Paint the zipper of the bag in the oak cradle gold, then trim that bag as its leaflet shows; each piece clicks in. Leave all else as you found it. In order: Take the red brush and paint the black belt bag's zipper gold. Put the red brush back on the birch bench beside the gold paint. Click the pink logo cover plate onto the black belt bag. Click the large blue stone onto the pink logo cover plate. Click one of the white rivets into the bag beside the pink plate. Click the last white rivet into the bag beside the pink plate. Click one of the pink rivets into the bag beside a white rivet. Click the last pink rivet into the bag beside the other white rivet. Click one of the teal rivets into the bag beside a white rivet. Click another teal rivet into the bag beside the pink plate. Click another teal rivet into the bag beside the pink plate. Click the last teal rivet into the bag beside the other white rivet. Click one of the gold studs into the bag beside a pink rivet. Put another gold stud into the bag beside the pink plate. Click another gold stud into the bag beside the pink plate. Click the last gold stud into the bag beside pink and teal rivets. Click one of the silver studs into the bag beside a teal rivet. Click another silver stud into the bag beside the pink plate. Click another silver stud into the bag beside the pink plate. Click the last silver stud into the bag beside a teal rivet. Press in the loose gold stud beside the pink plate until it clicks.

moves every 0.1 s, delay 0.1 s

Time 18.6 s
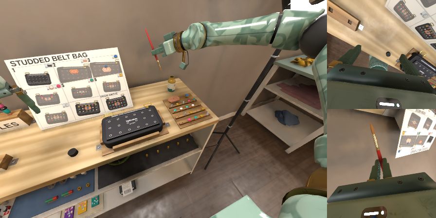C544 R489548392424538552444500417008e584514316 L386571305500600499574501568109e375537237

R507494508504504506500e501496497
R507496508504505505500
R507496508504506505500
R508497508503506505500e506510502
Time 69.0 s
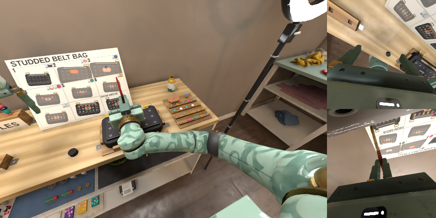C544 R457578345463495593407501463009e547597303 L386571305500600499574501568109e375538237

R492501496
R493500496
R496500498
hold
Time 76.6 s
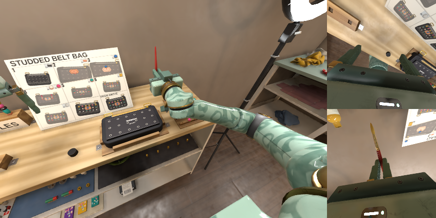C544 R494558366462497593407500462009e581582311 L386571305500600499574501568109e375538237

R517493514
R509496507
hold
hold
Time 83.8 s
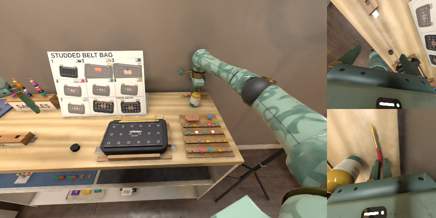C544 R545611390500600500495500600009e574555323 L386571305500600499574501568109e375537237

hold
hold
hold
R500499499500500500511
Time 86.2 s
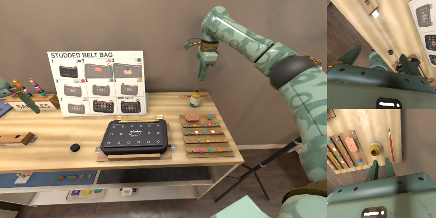C544 R546574377500600500495500600020e586539321 L386571305500600499574501568109e375537237

B495515483
B491526472
B488534462
B486541454
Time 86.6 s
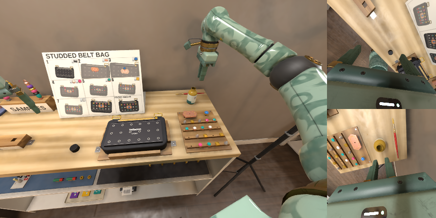C544 R546574377500600500495500600020e586539321 L386571305500600499574501568109e375537237

B486545450
B485547448
B485546449
B486543452
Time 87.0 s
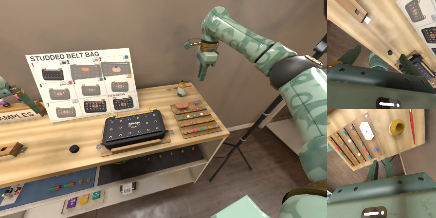C544 R546574377500600500495500600020e586539324 L386571305500600499574501568109e376537236

B488537459
B490528469
B494518480
hold
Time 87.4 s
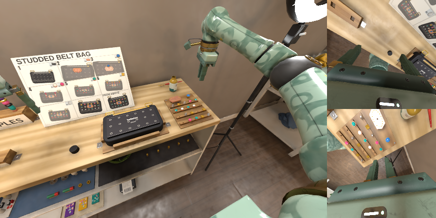C544 R546574377500600500495500600020e586539321 L386571305500600499574501568109e375538238

hold
hold
hold
hold
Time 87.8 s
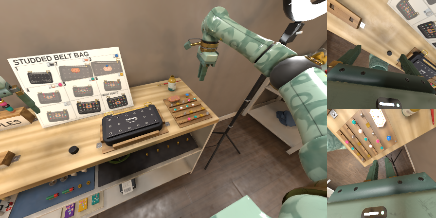C544 R546574377500600500495500600020e586539321 L386571305500600499574501568109e375537237

R488504500500496500529
R474510502500491500500
R462513503500488499500
R456516503501487500500
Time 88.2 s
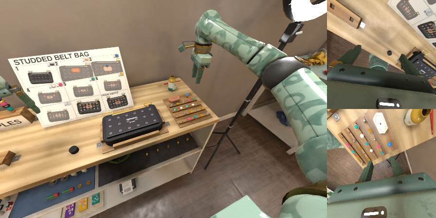C544 R535578378501600499484501599049e578541324 L386571305500600499574501568109e375537237

R457522502501487500500
R462529502500488500500
R469533502500490501500
R478534502501493501500
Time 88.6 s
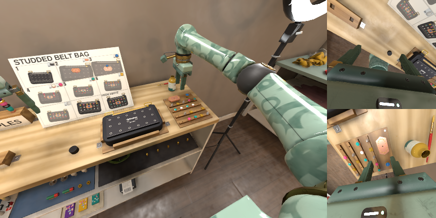C544 R519590379501600499466501594049e565548326 L386571305500600499574501568109e375537237

R488530501
R496525500
R500514499
R500504499
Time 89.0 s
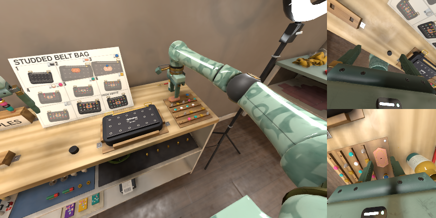C544 R515601380500600500464500593049e562554325 L386571305500600499574501568109e375537237

hold
hold
R501499500
hold
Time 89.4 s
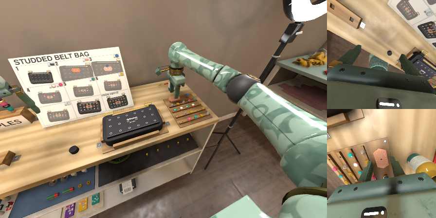C544 R515601380500600500464500593049e562554325 L386571305500600499574501568109e375538237

R501499500
R502499500500499500500
hold
hold
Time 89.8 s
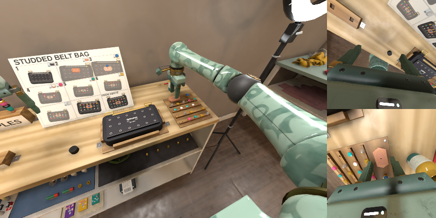C544 R516601380500600500463500593049e562554325 L386571305500600499574501568109e375537237

hold
hold
hold
hold
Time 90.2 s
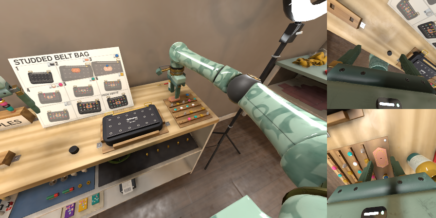C544 R516601380500600500463500593049e562554325 L386571305500600499574501568109e375537237

hold
R500499499
R499500498
hold
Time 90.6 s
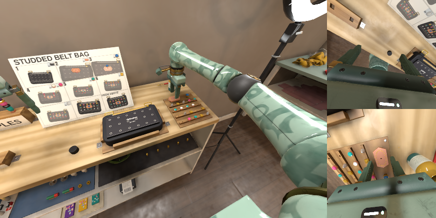C544 R516601380500600500463500593049e562554325 L386571305500600499574501568109e375537237

hold
R500499500
hold
R500500499
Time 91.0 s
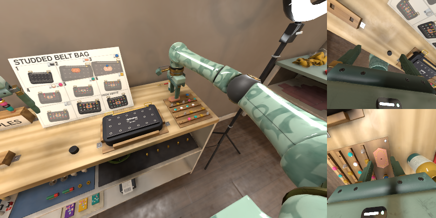C544 R515601380500600500463500593049e562554325 L386571305500600499574501568109e375537237

R501508499
R502516500
R501516500
R500511500
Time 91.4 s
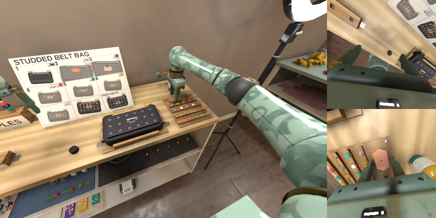C544 R516606380500600500463500593049e562556325 L386571305500600499574501568109e375537237

R500505500
hold
hold
R501500499500500500479
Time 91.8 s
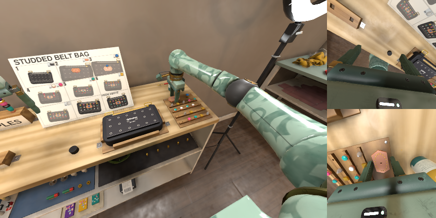C544 R516608380500600500463500593049e562558325 L386571305500600499574501568109e375538237

hold
R500499499
hold
hold
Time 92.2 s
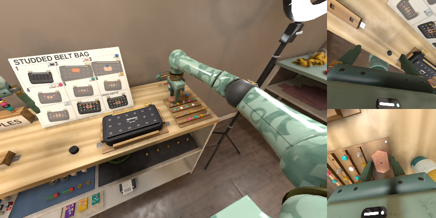C544 R516608380500600500463500593039e562558325 L386571305500600499574501568109e375538237

hold
hold
hold
R500493500
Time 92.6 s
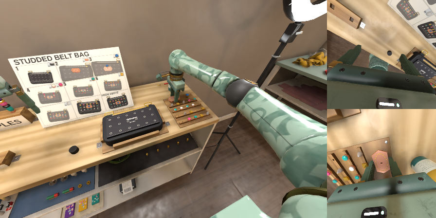C544 R516608380500600500463500593039e562558325 L386571305500600499574501568109e375537237

R500486500
R501477500
R499469498
R493462492
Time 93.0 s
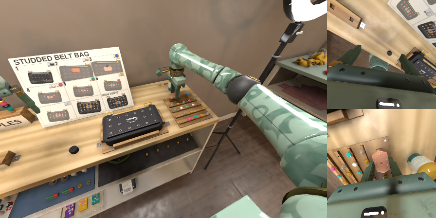C544 R516599380500600500463500593039e563553325 L386571305500600499574501568109e375537237

R486459485
R476470475
R467484466
R464493462
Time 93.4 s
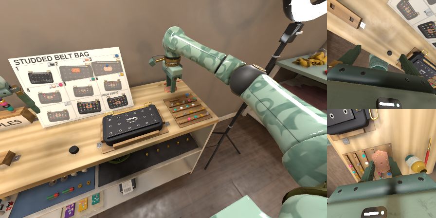C544 R508586372500600501463499593039e562547326 L386571305500600499574501568109e375538237

R463498461
R462499461
R462500461
R463500462
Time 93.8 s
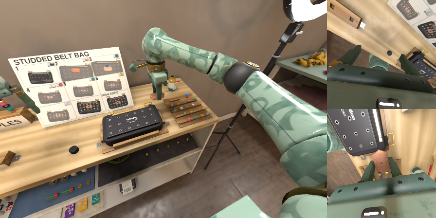C544 R489585353500600501463499593039e555545326 L386571305500600499574501568109e375537237

R463499462
R463499462
R464500463
R471504470
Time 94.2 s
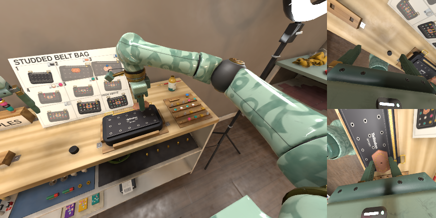C544 R475586339500600501463500593039e546543326 L386571305500600499574501568109e375537237

R480508479
R491508489
R497506496
R500506499
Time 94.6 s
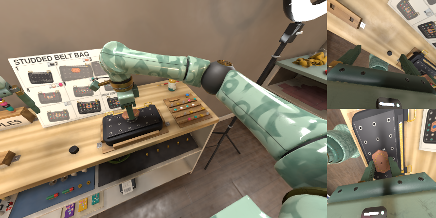C544 R467589331500600501463499593039e538543324 L386571305500600499574501568109e375537237

R501505500
R501502500
hold
hold
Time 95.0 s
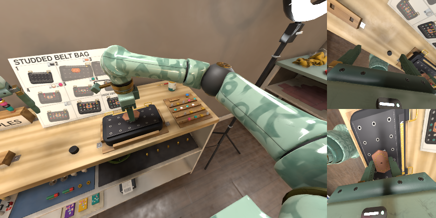C544 R467591331500600500463500593039e538545324 L386571305500600499574501568109e375537237

hold
hold
hold
R500505500e499508499
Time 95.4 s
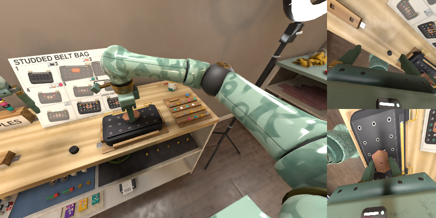C544 R467591331500600500463500593039e538545324 L386571305500600499574501568109e375537237

R499510501500501500500
R499510500
R500508500
R501506499
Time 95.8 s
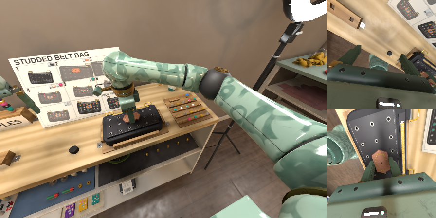C544 R467594332500600500464500593039e538548324 L386571305500600499574501568109e375538237

R501505499
hold
hold
hold
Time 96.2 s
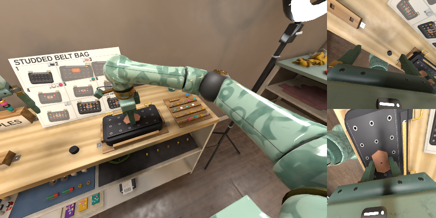C544 R467596332500600500464500593039e538550324 L386571305500600499574501568109e375538237

R500503500
R500507500
R500508499
R500509499
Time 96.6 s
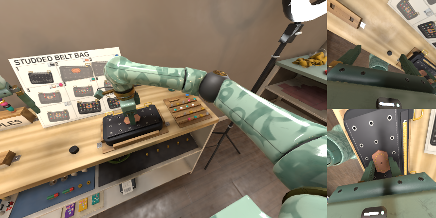C544 R467598332500600500464500593039e538551324 L386571305500600499574501568109e375538238

hold
R501507499
R501501500
R501496499
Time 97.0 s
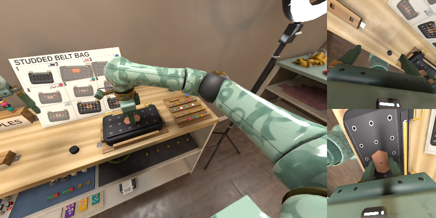C544 R467598332500600500464500593039e538551324 L386571305500600499574501568109e375538238

R501495499
R500495499
hold
R500498500
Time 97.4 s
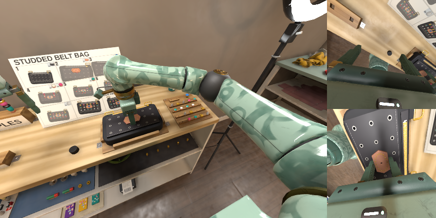C544 R467597331500600500464500593039e538550324 L386571305500600499574501568109e375538237

hold
R500500499
R500501499500500500510
R500501500500500500506
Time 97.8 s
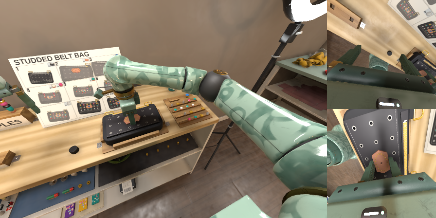C544 R467597331500600500464500593050e538550324 L386571305500600499574501568109e375538237

R501500500
hold
hold
hold
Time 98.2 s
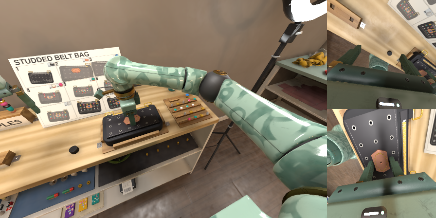C544 R467597332500600500464500593045e538551324 L386571305500600499574501568109e375538237

hold
hold
R502486500
R506475503500500500486
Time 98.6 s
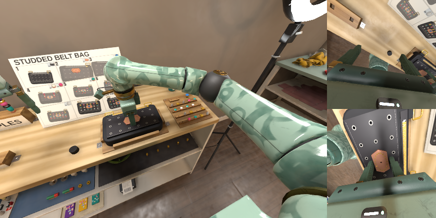C544 R467597332500600500464500593045e538550324 L386571305500600499574501568109e375538237

R518481515
R532493526
R539498531
R540499532
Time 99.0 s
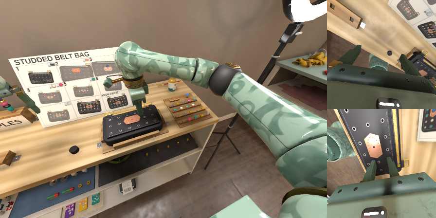C544 R477590340500600500464500593031e545546325 L386571305500600499574501568109e375538237

R539500531
R539500531e527507500
R539500532
R539500532
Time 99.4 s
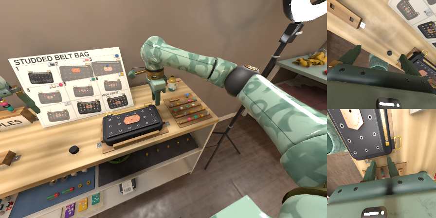C544 R494590354500600500464500593031e558548326 L386571305500600499574501568109e375538237

R538499531
R538499531
R539500532
R539500531
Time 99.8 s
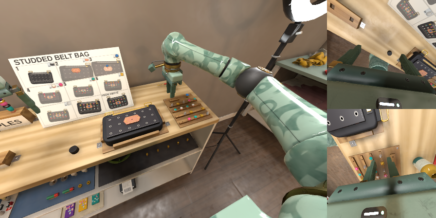C544 R513590370500600499464501593031e568549325 L386571305500600499574501568109e375538237

R539500531501500500500
R538501531
R536508529
R530516525
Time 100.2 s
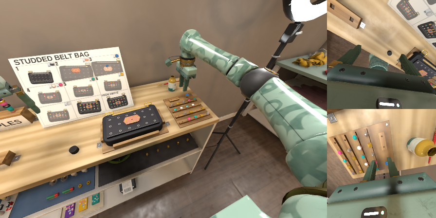C544 R528591382500600499463500593031e571549325 L386571305500600499574501568109e375538237

R519522516
R508524507
R502517502
R500510500
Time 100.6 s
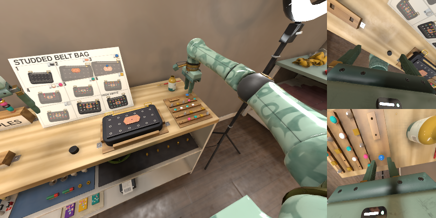C544 R536600387500600499463501593031e570553325 L386571305500600499574501568109e375538237

hold
R499501499
hold
hold
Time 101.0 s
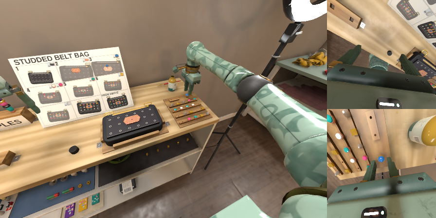C544 R536602388500600500464500593031e570554324 L386571305500600499574501568109e375538237

R500506499
R500512499
R500513500
R500510500
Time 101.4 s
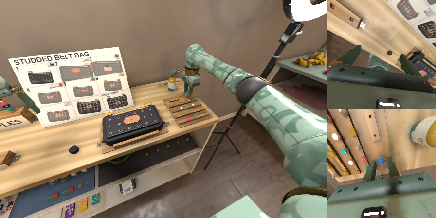C544 R536606387500600500464500593031e570556324 L386571305500600499574501568109e375538237

R501505499
hold
hold
R500499499500500500479
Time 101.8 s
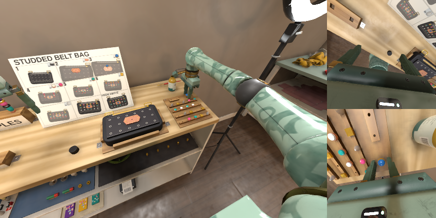C544 R536608387500600500463500593031e570557324 L386571305500600499574501568109e375538237

hold
hold
R500499500
hold
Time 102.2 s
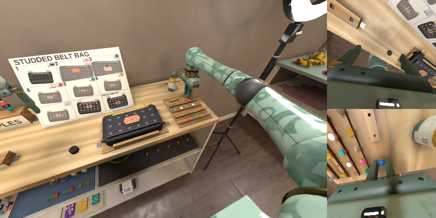C544 R536608387500600500464500593020e570557324 L386571305500600499574501568109e375538237

hold
R500494500
R500487500
R500478499
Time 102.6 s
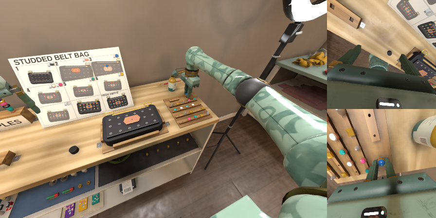C544 R536606387500600500464500593020e570557324 L386571305500600499574501568109e375538237

R499471498
R494463494
R486460488
R476469479
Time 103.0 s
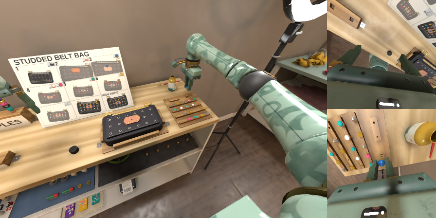C544 R533593386500600500464500593020e571551325 L386571305500600499574501568109e375538237

R467482471
R462492468
R461498467
R461500467
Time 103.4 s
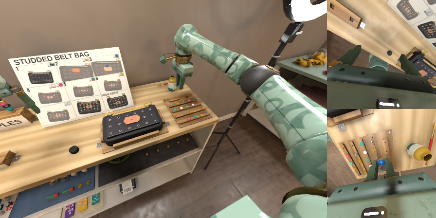C544 R517586372500600501464499593020e569547325 L386571305500600499574501568109e375538237

R461500467
R461500467
R460500466
R461500467
